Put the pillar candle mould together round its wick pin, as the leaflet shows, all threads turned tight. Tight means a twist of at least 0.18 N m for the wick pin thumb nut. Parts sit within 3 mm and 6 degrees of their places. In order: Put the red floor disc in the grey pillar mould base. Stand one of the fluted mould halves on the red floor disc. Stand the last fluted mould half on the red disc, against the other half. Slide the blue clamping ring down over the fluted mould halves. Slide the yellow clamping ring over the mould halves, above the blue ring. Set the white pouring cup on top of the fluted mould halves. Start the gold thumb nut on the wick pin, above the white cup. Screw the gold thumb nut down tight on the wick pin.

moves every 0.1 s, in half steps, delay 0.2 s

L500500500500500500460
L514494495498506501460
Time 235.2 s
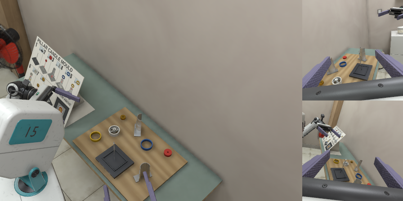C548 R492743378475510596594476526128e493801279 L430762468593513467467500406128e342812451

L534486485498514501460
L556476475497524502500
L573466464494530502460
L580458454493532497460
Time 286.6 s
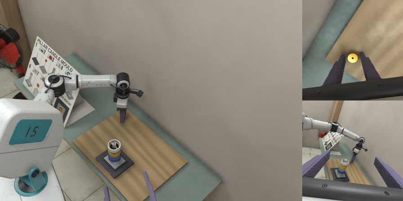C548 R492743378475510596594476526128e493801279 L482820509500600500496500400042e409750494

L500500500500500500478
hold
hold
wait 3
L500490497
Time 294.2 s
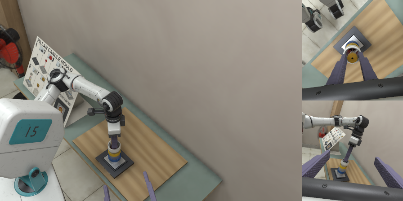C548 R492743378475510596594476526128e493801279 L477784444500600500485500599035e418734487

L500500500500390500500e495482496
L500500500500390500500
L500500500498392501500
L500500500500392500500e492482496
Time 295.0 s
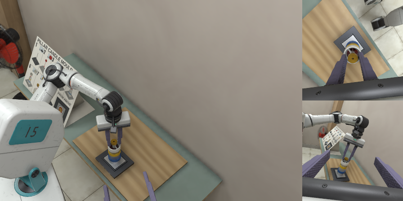C548 R492743378475510596594476526128e493801279 L477784443500600500406500465035e416727486

L500500500500392500500
L500500500500392500500e493478493
L500500500500392500500
L502500499502392499500
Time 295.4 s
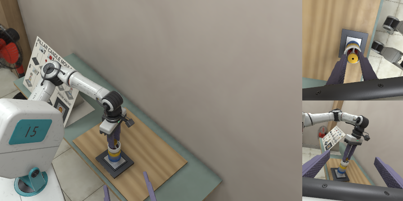C548 R492743378475510596594476526128e493801279 L477784444500600500454500411035e414723485

L500500500500392500500
L500500500500390500500e492476489
L500500500500390500500
L499498498500392500500
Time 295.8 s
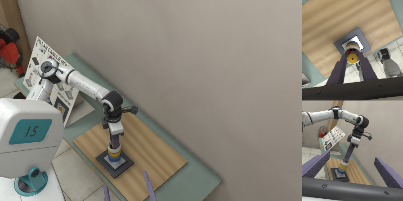C548 R492743378475510596594476526128e493801279 L477784444500600500544500410035e413718483

L500500500500392500500e492474486
L500500500500392500500
L500500500500392500500
L500500500500392500500
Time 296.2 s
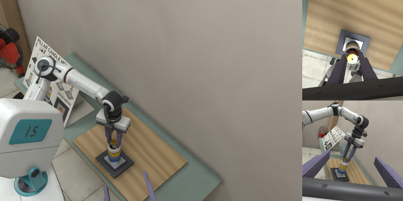C548 R492743378475510596594476526128e493801279 L477784443500600500593500463035e411713480

L500500500500392500500
L500500500500410500500e495472479
L500500500500452500500
hold
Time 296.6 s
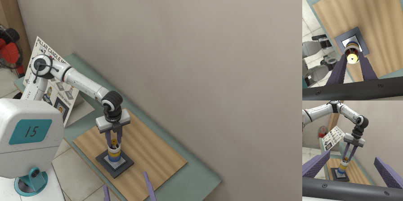C548 R492743378475510596594476526128e493801279 L477784443500600500585500552035e410708477

hold
L500500500500500500465
hold
hold
hold
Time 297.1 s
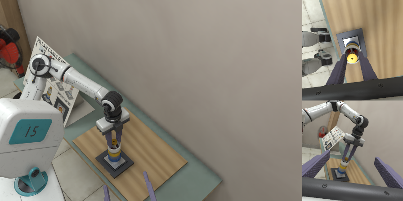C548 R492743378475510596594476526128e493801279 L477784443500600500578500563035e409705475

L501500502500504500500
L501500502500538500500
L501500502500582500500
L501500502500604500500
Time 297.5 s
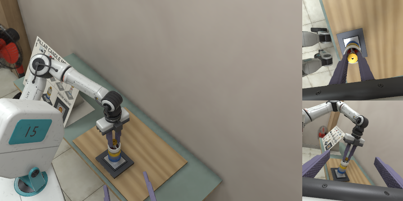C548 R492743378475510596594476526128e493801279 L476784443500600500578500562027e409705475

L501500502500608500500
L501500502500608500500
L501500502500608500500e507522513
L501500502500610500500
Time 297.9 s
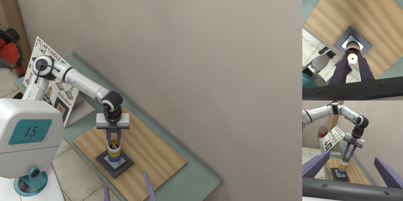C548 R492743378475510596594476526128e493801279 L476784443500600500600500505027e411711479

L501500502500610500500
L503500500500608500500
L503500500500608500500e506518508
L503500500499608498500
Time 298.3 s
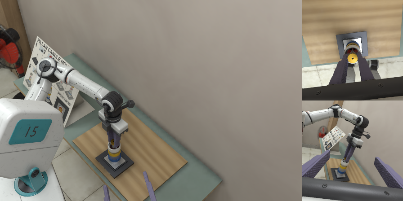C548 R492743378475510596594476526128e493801279 L476784443499600500563500422027e412716482

L503500500499610498500
L503500500500610500500
L503500500500608500500e505516506
L503500500499608498500
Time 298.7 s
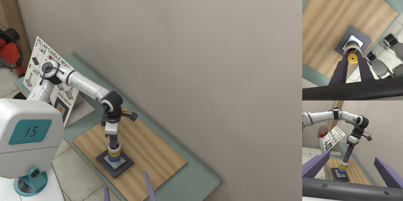C548 R492743378475510596594476526128e493801279 L476784443500600500484500401026e414721484

L503500500499608498500
L503500500500610500500
L502500499500610500500e505514504
L502500499500608500500
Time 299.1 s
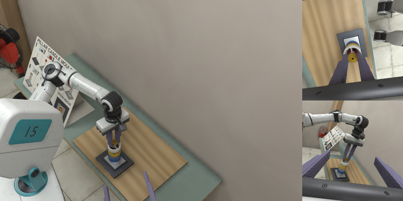C548 R492743378475510596594476526128e493801279 L476784443500600500416500445026e415726486

L502500499500608500500
L502500499500608500500
L502500499500610500500e504512502
L502500499500610500500
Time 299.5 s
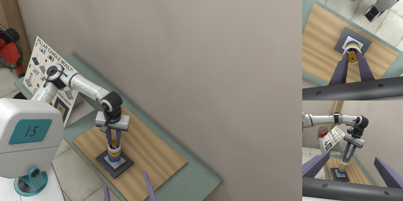C548 R492743378475510596594476526128e493801279 L476784444500600500403500525026e416730487

L502500499500608500500
L500500500500608500500
L500500500500608500500e506512501
L500500500500608500500
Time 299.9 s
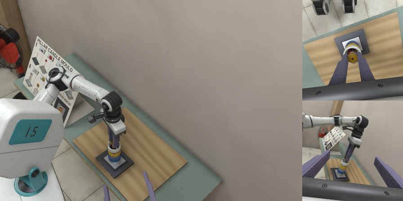C548 R492743378475510596594476526128e493801279 L477784443500600500454500589026e418733487

L500502500500606500500
L500500500500572500500
L500500500500528500500
hold
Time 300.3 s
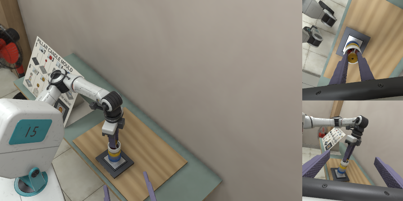C548 R492743378475510596594476526128e493801279 L477784443500600500534500594026e419737488

hold
L501500502500500500510
L501500502500500500509
hold
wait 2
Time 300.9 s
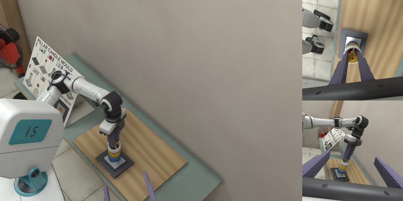C548 R492743378475510596594476526128e493801279 L477784443500600500546500589026e419737488

hold
L499500498500482500500
L499500498500440500500e496486498
L500500500500406500500
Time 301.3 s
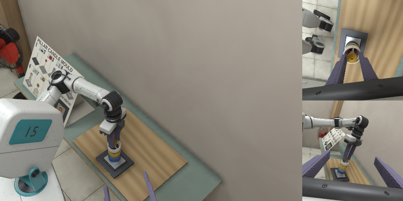C548 R492743378475510596594476526128e493801279 L477784444500600500546500589035e419737488

L500500500500392500500
L500502500500390500500
L500500500500392500500e493480497
L500500500498392501500
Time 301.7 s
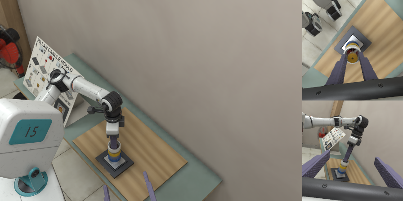C548 R492743378475510596594476526128e493801279 L477784443500600500485500599035e418735488

L500500500500392500500
L500500500500392500500e495484496
L500498500500392500500
L500498500500392500500
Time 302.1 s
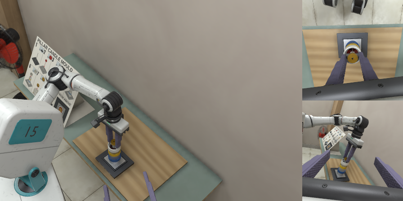C548 R492743378475510596594476526128e493801279 L477784444500600500417500555035e417731487

L500500500499392498500e492480496
L500502500499392498500
L500500500500390500500
L500500500500390500500e494480492
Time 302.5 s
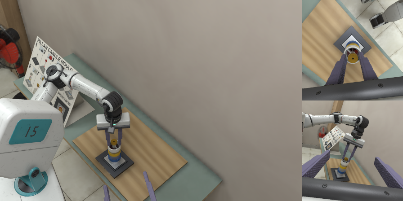C548 R492743378475510596594476526128e493801279 L477784443500600500403500475035e416727486

L500500500500392500500
L500498500500392500500
L500500500500392500500
L500500500500392500500e491476491
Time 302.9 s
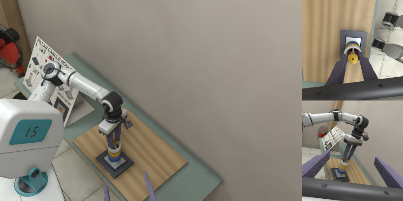C548 R492743378475510596594476526128e493801279 L477784443500600500454500411035e414723485

L500500500500392500500
L500500500500392500500
L500500500500392500500
L502500499500392500500e492472486
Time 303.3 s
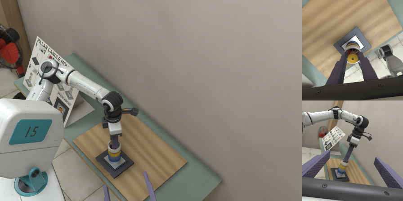C548 R492743378475510596594476526128e493801279 L477784443500600500535500406035e413718483

L500500500500392500500
L500498500500392500500
L500500500500392500500
L500500500501392502500
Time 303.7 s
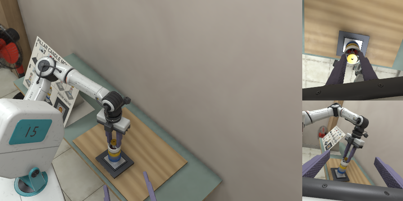C548 R492743378475510596594476526128e493801279 L477784443500600500593500463035e411713480

L500500500501392502500e495470479
L500500500500408500500
L499500498500452500500
L500500500500486500500
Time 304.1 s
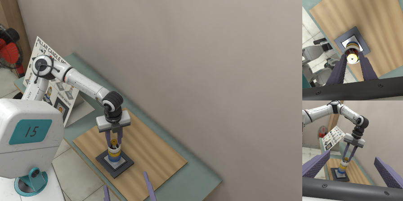C548 R492743378475510596594476526128e493801279 L477784444500600500590500544035e410708477

hold
hold
L500500500500502500465
hold
hold
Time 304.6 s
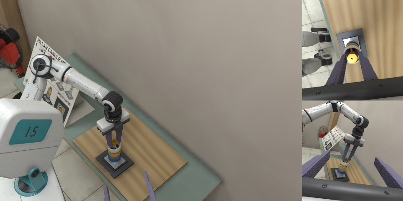C548 R492743378475510596594476526128e493801279 L477784443500600500578500563035e410706476

hold
hold
hold
L501500502500516500500
L501500502500560500500
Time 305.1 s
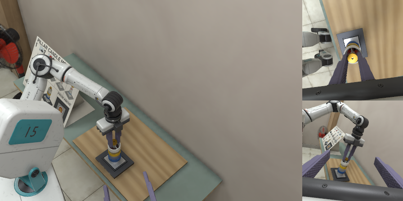C548 R492743378475510596594476526128e493801279 L477784443500600500578501562027e410706476

L501500502500596500500
L501500502500608500500
L501500502500608500500e503522515
L501500502499608498500
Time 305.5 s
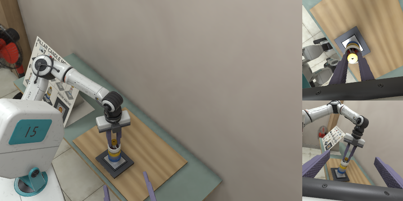C548 R492743378475510596594476526128e493801279 L476784443499600500597501526027e411709478

L501500502500610500500
L501500502500610500500
L503500500500608500500e505520511
L503500500500608500500
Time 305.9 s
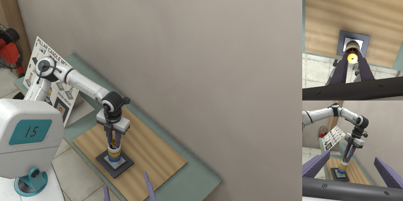C548 R492743378475510596594476526128e493801279 L476784443499600500584501445027e412715481

L503500500499608498500
L503500500499608498500
L503500500500608500500e505516506
L503500500500608500500
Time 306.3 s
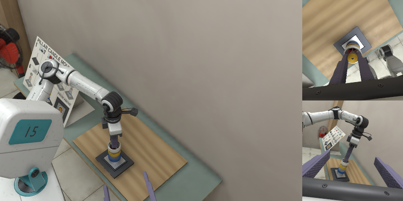C548 R492743378475510596594476526128e493801279 L476784443500600500516500401027e413720484

L503500500500608500500
L503500500500610500500
L503500500500610500500e504514505
L502500499498608501500
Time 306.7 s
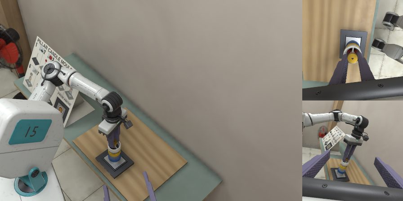C548 R492743378475510596594476526128e493801279 L476784444500600501438500422027e415724485

L502502499498608501500
L502502499500610500500
L502502499500608500500e505516504
L502502499500608500500
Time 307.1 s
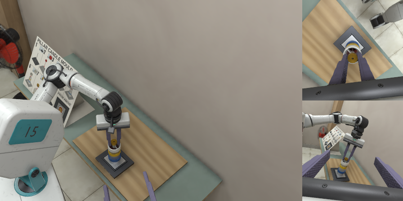C548 R492743378475510596594476526128e493801279 L476784444500600500400500494027e416728486

L502502499500610500500
L502502499500610500500e504512502
L500502500500608500500
L500502500500608500500
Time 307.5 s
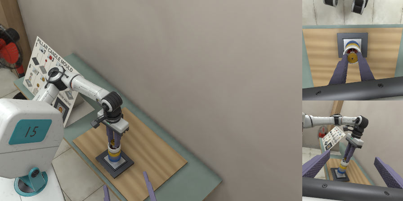C548 R492743378475510596594476526128e493801279 L477784444500600500429500571027e417732487

L500502500500608500500
L500502500501608502500
L500502500501592502500e503506500
L500502500500550500500
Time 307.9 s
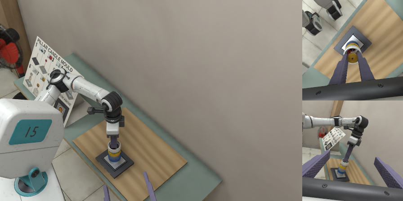C548 R492743378475510596594476526128e493801279 L477784443500600500505500600027e418736488

hold
hold
L500502500500500500510
L500502500500500500508
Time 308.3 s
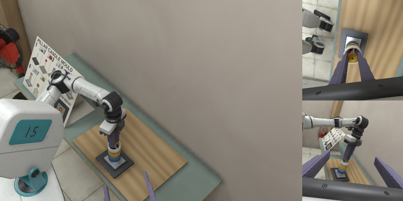C548 R492743378475510596594476526128e493801279 L477784443500600500546500589027e419737488

hold
L500502500500498500500
hold
hold
L500498500500496500500
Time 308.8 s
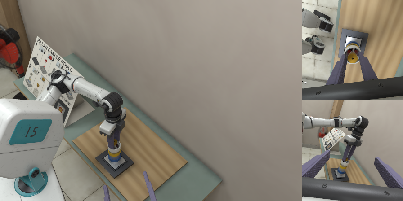C548 R492743378475510596594476526128e493801279 L477784443500600500546500589035e419737488

L500498500500462500500
L500500500500418500500
L500500500500398500500
L500500500500392500500
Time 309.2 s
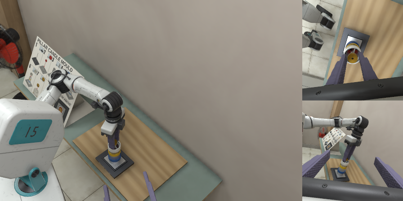C548 R492743378475510596594476526128e493801279 L477784443500600500526500597035e419736488

L500500500500390500500e493480497
L500500500500392500500
L500500500500392500500
L500500500500392500500
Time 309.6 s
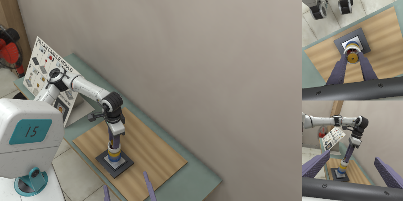C548 R492743378475510596594476526128e493801279 L477784443500600500446500584035e418733487

L500500500500392500500e493484497
L500500500499392498500
L500500500499392498500e490480497
L500500500500392500500
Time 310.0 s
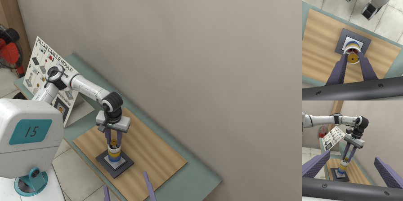C548 R492743378475510596594476526128e493801279 L477784443500600500401500517035e417730487

L500500500500392500500
L502500499500392500500
L500500500500390500500e493478493
L500500500500390500500
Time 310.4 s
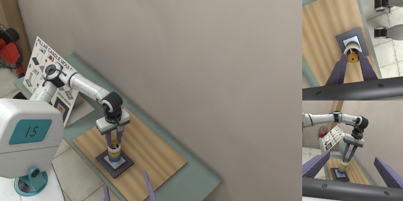C548 R492743378475510596594476526128e493801279 L477784443500600500415500447035e415726486

L500498500500392500500
L500500500500392500500
L500500500500392500500e491476491
L500500500500392500500
